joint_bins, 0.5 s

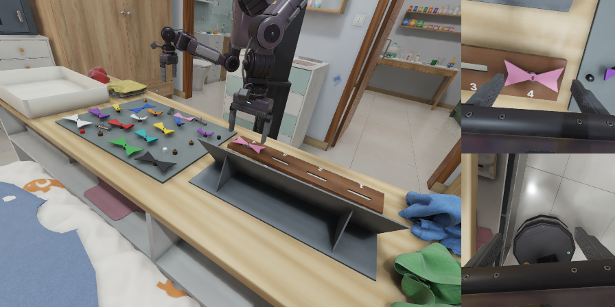R joints 5 0 -19 107 5 -112 30, 441 -110 836, 0 0 -100, -26 -96 0, 110. L joints 50 137 -105 127 -38 0 -47, 75 510 850, 0 0 -100, 84 -54 0, 103. Torso joints 727. Base. Camera 184 1130 1157, -9 -84 -53, -99 3 12

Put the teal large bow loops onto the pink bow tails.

128 128 128 128 128 128 128 255 138 97 164 123 93 125 234 219 128 128 128 128
